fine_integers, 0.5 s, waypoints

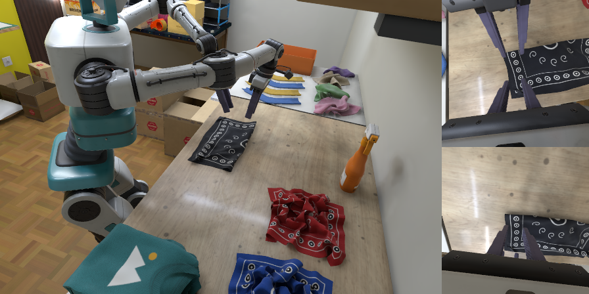R 576 -36 929, -12 9 -99, -64 -77 1, 40. L 506 30 924, 33 -28 -90, -65 -76 0, 32. Base. Camera 95 -926 1466, 31 75 -58, 94 -33 9
57605,-3638,92914,-28995,10580,2306,3950,50630,2970,92409,27357,-10194,6209,3242,0,0,0

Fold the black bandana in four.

58788,-2402,89068,-29136,10183,2320,3950,50556,2970,88866,27648,-9621,6276,3242,-1,-4,4
